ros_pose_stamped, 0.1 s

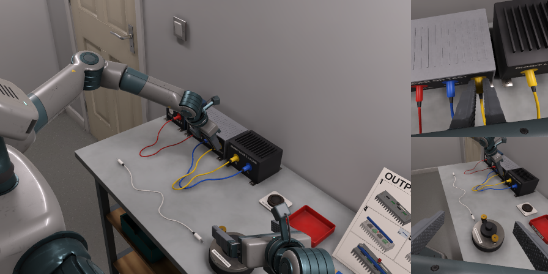R 451 -281 290, 32 78 -53, 89 -44 -10, 128. L 813 218 61, 49 0 -87, 0 -100 0, 13. Base. Camera -30 -678 974, 54 61 -58, 77 -64 3
right_pose: {position: {x: 0.4510, y: -0.2805, z: 0.2903}, orientation: {x: -0.756, y: -0.443, z: -0.383, w: 0.293}}
right_gripper: {position: 0.1280}
left_pose: {position: {x: 0.8125, y: 0.2184, z: 0.0613}, orientation: {x: -0.967, y: -0.002, z: -0.256, w: 0.001}}
left_gripper: {position: 0.0133}
base: {forward: 0.0000, left: 0.0000, turn_left: 0.000}

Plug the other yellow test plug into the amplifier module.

right_pose: {position: {x: 0.4506, y: -0.2807, z: 0.2905}, orientation: {x: -0.756, y: -0.443, z: -0.383, w: 0.293}}
left_pose: {position: {x: 0.8125, y: 0.2181, z: 0.0614}, orientation: {x: -0.967, y: -0.002, z: -0.255, w: 0.002}}
left_gripper: {position: 0.0273}
